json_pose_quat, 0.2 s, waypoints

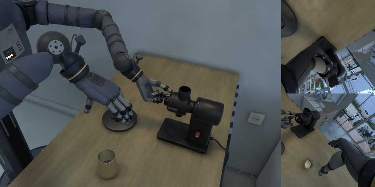R 569 -253 287, 0 0 -100, 100 0 0, 96, tips 15 -12 123, 21 106 124, 4 106 125, -13 107 122, -28 104 102. L 731 19 164, 97 -25 0, 0 2 100, 2, tips 16 -32 124, 16 -54 126, 6 -43 74, -10 -40 66, -21 -39 59. Base. Camera 730 -697 717, -12 78 -61, 99 17 1
{"right": {"position": [0.569, -0.253, 0.287], "rotation": [0.000, -0.707, -0.707, 0.000], "gripper": 0.096, "thumb": [0.015, -0.012, 0.123], "index": [0.021, 0.106, 0.124], "middle": [0.004, 0.106, 0.125], "ring": [-0.013, 0.107, 0.122], "little": [-0.028, 0.104, 0.102]}, "left": {"position": [0.731, 0.019, 0.164], "rotation": [0.563, 0.554, 0.438, 0.429], "gripper": 0.002, "thumb": [0.016, -0.032, 0.124], "index": [0.016, -0.054, 0.126], "middle": [0.006, -0.043, 0.074], "ring": [-0.010, -0.040, 0.066], "little": [-0.021, -0.039, 0.059]}, "base": [0.000, 0.000, 0.000]}

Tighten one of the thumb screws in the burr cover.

{"right": {"position": [0.568, -0.253, 0.287]}, "left": {"position": [0.732, 0.019, 0.165], "rotation": [0.460, 0.632, 0.318, 0.536], "gripper": 0.000, "thumb": [0.016, -0.045, 0.121], "index": [0.018, -0.043, 0.122], "middle": [0.006, -0.043, 0.071], "ring": [-0.010, -0.040, 0.063], "little": [-0.021, -0.039, 0.057]}}
